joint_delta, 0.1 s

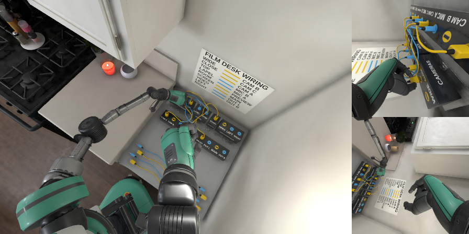R joints 112 -10 -29 68 54 -97 -43, 472 119 597, 74 2 -67, -3 100 0, 16, tips 15 25 124, 15 68 125, 7 44 74, -10 40 66, -21 39 59. L joints 56 48 -40 57 97 -38 -102, 711 413 96, 71 26 -66, -41 91 -9, 7, tips 16 -31 124, 16 -61 126, 7 -45 63, -10 -43 56, -22 -42 51. Torso joints 289. Base. Camera 351 68 1028, 25 26 -93, 85 -52 8

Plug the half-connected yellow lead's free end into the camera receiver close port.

R500499500498500501499499t500500500i500500500m500499499r500500500l499500500 L505500491501485500509493t501481494i503519493m500500500r500500500l501500500 B500500500
